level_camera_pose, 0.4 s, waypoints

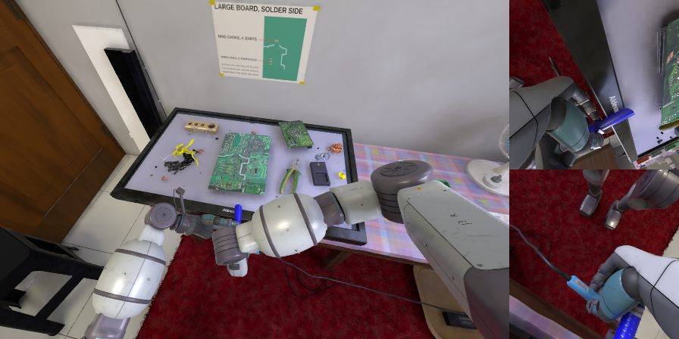R -42 792 240, 8 73 68, -10 68 -72, 13, tips 20 42 153, 29 75 154, 5 75 155. L -74 707 294, 100 -1 -2, -1 -100 -2, 24, tips 21 -36 153, 30 -83 154, 6 -77 155. Base. Head 0 52. Camera 1315, 0 78 62, 100 0 0
R490698310508573568490568428013t500500500i500500500m500500500 L482677324600499498499400498024t500500500i500500500m500500500 B500500500 E500500

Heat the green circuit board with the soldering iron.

R490699312509576564489565424000t505529489i500482493m501490496 L482677324600500498500400499008t500497499i500501500m500500499
